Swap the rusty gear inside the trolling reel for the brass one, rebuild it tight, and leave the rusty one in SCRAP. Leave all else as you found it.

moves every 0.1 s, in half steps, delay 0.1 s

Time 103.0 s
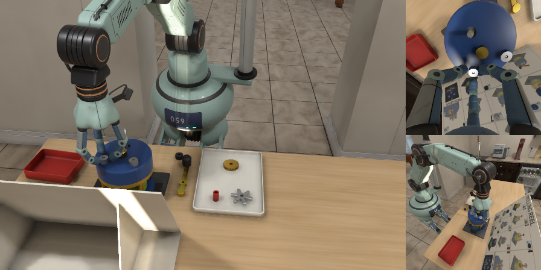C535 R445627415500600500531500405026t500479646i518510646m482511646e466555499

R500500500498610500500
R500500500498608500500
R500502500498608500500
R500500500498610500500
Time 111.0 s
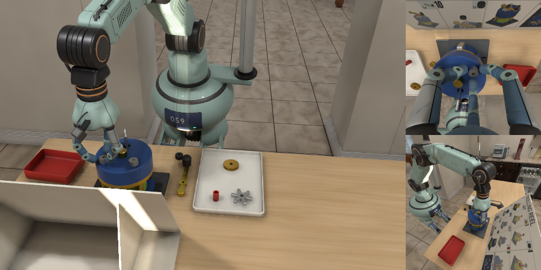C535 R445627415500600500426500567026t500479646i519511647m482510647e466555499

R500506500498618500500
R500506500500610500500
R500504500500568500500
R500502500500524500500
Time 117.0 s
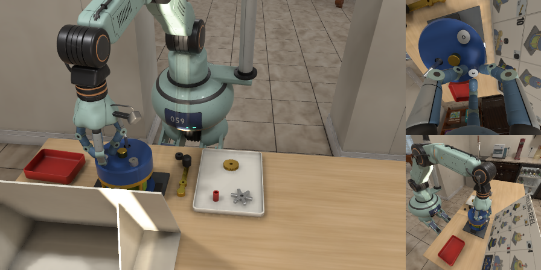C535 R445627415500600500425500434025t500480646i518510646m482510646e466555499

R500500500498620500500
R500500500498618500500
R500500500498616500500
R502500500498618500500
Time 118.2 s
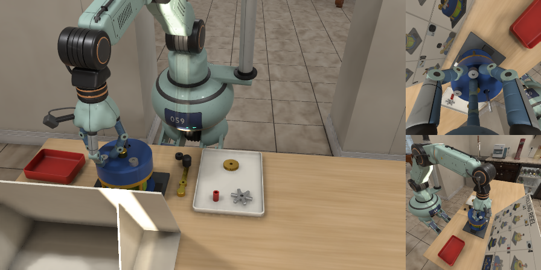C535 R445628415500600500504500600025t500480646i518510646m482510646e466555499

R500500500500496500500t500504500i496498500m503498500
R500502500500482500500
R500504500502464500500m503498500
R500502500502440500500i496498500m504498500
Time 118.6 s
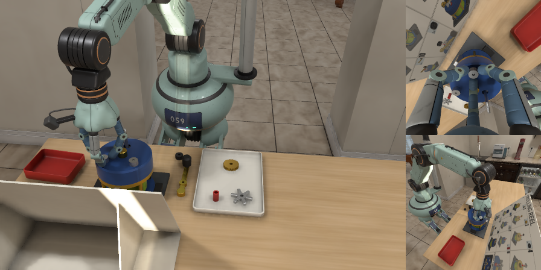C535 R445628415500600500498500600020t500482646i516509646m484509646e466555499

R500500500500420500500t500499500i500501500
R500500500500402500500t500502500i497498499m503499499
R500500500502388500500t500506498i493495496m508497496
R500500500502382500500t500511495i488492493m512494493
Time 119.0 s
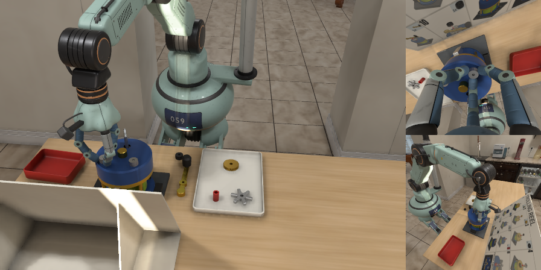C535 R445629415500600500436500576018t500483647i515509647m486508647e466555499

R500500500502380500500i487491492m513494493
R500500500500382500500i488490493m512494493
R500498500500382500500i489490493
R500498500502382500500
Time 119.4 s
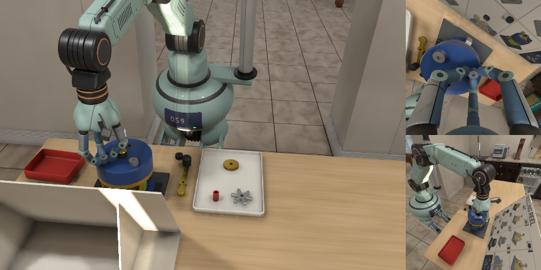C535 R445629415500600499400500498015t500484646i513509646m487507646e466555499

R500498500502380500500
R502498500502382500500
R502498500502380500500
R502498500502380500500
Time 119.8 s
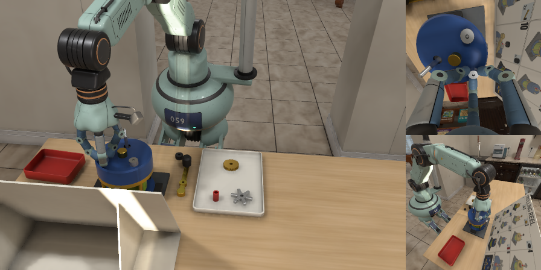C535 R445629415500600500440500420015t500484646i513509646m487507646e466555499

R502498500502382500500
R502498500502382500500i490489494m512495494
R500498500500382500500
R500498502500380500500
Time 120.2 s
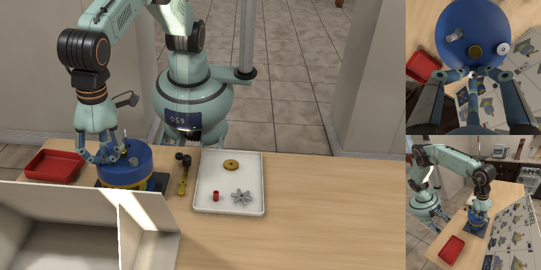C535 R445629415500600500525500403015t500484646i513508646m487507646e466555499

R502498502502382500500
R500500502502382500500
R500500502502382500500
R500498502500384500500
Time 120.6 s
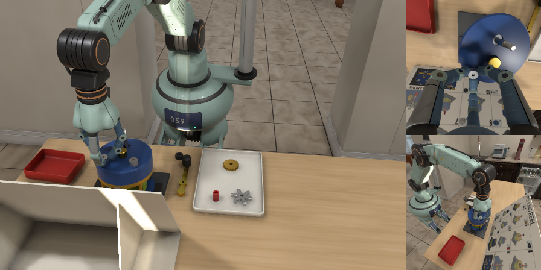C535 R445629415500600500591500459015t500484646i513508646m487507646e465555499

R500498502500382500500
R500498502500382502500
R500500500502380502500
R500500500502382500500i490489493m512496494
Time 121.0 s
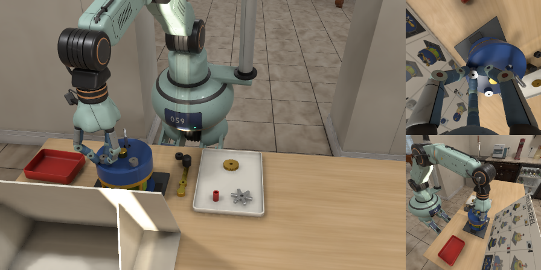C535 R445629415500600500593500536015t500484646i513508646m487507646e466555499

R498498500500390500500
R498498500500432500500
R498500500500476500500
hold
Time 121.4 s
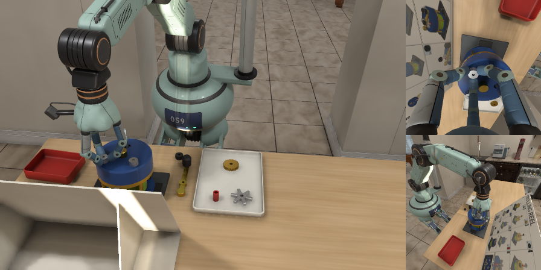C535 R445629415500600500544500590015t500484646i514508646m487507646e466555499

hold
R500496500500518500500t500507497i492492495m508496496
R500494500500538500500t500503499i497497499m503499499
R498492500500562500500t500499500i501501500m499500500
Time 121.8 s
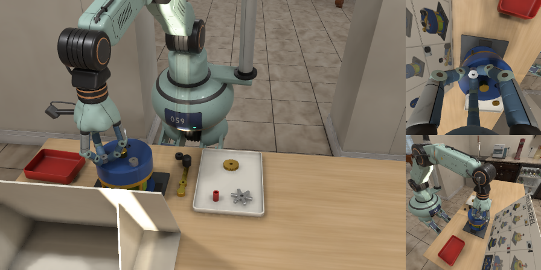C535 R445628415500600500548500588015t500484646i514507646m488508646e466555499

R498490500498582500500t500497500i502502500m497501500
R500492500498598500500
R500498500500612500500
R500502500500616500500i502501500m498501500
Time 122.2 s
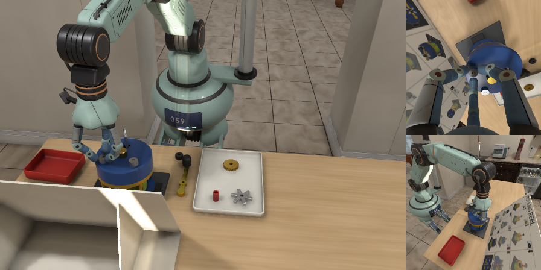C535 R445627415500600499593500537021t500481646i517509647m485509646e466554499

R500502500500616500500t500499500i501501500m498501500
R500500502498618500500i501501500m498501501
R500500500498618500500t500499500m498501501
R500500500500618500500
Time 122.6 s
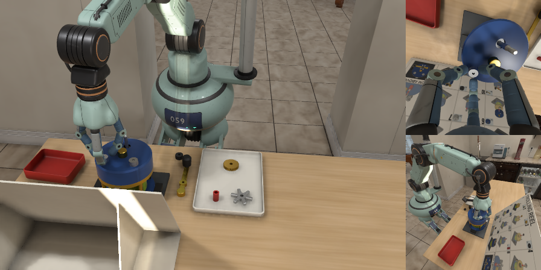C535 R445627415500600500587500452024t500480646i518510647m483510646e466554499

R500500500500618500500
R500500500498618500500
R500500500498618500500
R500500500498616498500
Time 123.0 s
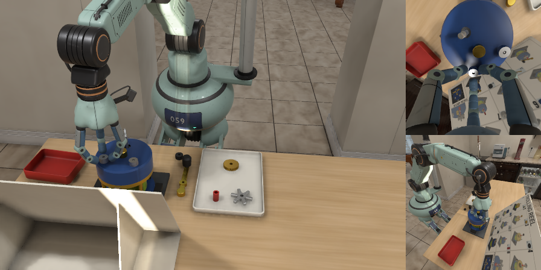C535 R445627415499600500517500401025t500479646i518510647m482511647e466555499

R500500500498618498500
R500500500500618500500
R500500500500616500500
R500500500498616500500
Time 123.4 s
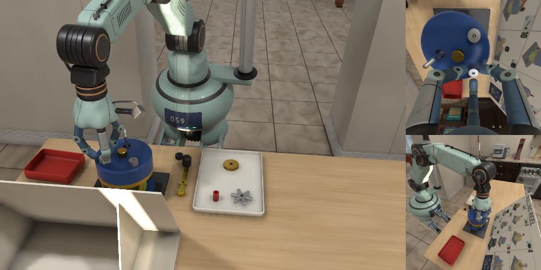C535 R445627415500600500434500425025t500479646i518510647m482511647e466555499

R500500500498616500500
R500500500498618500500
R500500500498618500500
R500500500500616500500
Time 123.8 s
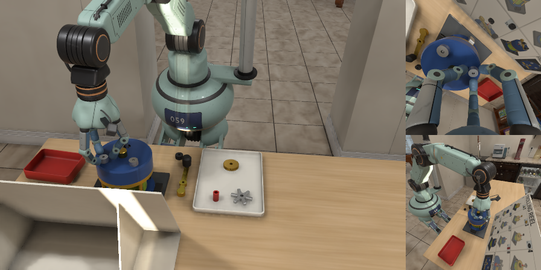C535 R445627415500600500400500504025t500479646i518510647m482511647e466555499

R500500500500618500500
R500502500498618500500
R500502500498618500500
R500504500498618500500
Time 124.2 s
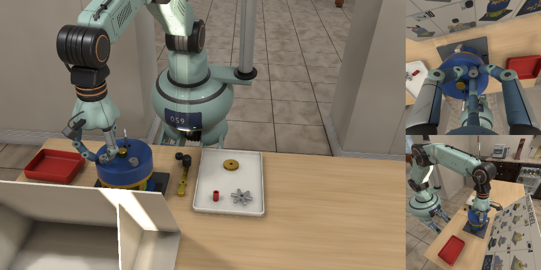C535 R445627415500600500440500580025t500479646i518510647m482511647e466555499

R500506500498610500500
R502504500500568500500
R500500500500524500500
R500500500
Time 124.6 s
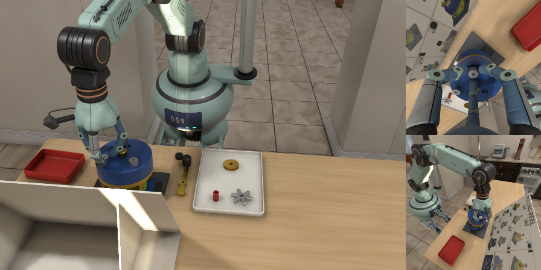C535 R445628415500600500500500600025t500479646i518510647m482511647e466555499

hold
R500500500500498500500t500504500i495498500m505497500
R500502500500494500500
R500504500500486500500t500504500i495498500
